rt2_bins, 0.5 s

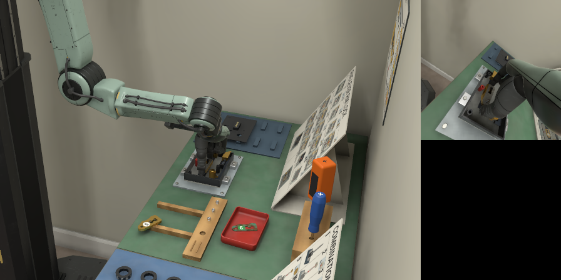R 463 53 31, -3 2 -100, 13 99 2, 42, tips 20 14 149, 20 96 150, 8 54 76, -13 51 68. Base. Camera 631 -1249 899, -10 85 -52, 99 14 4

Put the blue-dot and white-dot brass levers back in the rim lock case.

0 128 128 128 128 128 128 150 128 125 128 128 133 128 128 127 136 128 126 135 128 128 128
